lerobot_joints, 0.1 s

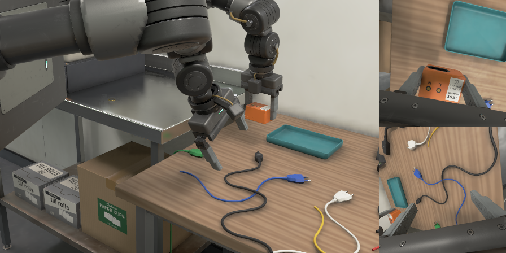R joints 104 -5 -106 98 -55 -16 -137, 521 123 152, 38 35 -86, -42 -76 -49, 110. L joints 106 42 -124 77 -71 7 1, 601 464 114, 8 15 -99, 84 -54 -1, 70. Torso joints 709. Base. Camera 535 -767 547, -11 92 -37, 99 13 3
{"right_j1.pos": 103.5, "right_j2.pos": -5.3, "right_j3.pos": -106.5, "right_j4.pos": 97.5, "right_j5.pos": -55.4, "right_j6.pos": -16.2, "right_j7.pos": -136.7, "right_grip.pos": 100, "left_j1.pos": 106.2, "left_j2.pos": 41.9, "left_j3.pos": -124.2, "left_j4.pos": 76.9, "left_j5.pos": -70.8, "left_j6.pos": 7.0, "left_j7.pos": 1.5, "left_grip.pos": 63, "t1.pos": 709.0, "forward.pos": 0.0, "left.pos": 0.0, "turn_left.pos": 0.0}

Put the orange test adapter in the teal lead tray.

{"right_j1.pos": 103.6, "right_j2.pos": -5.3, "right_j3.pos": -106.5, "right_j4.pos": 97.6, "right_j5.pos": -55.5, "right_j6.pos": -16.1, "right_j7.pos": -136.7, "right_grip.pos": 100, "left_j1.pos": 108.5, "left_j2.pos": 46.2, "left_j3.pos": -126.5, "left_j4.pos": 80.7, "left_j5.pos": -70.5, "left_j6.pos": 6.3, "left_j7.pos": 3.3, "left_grip.pos": 54, "t1.pos": 708.5, "forward.pos": 0.0, "left.pos": 0.0, "turn_left.pos": -2.2}
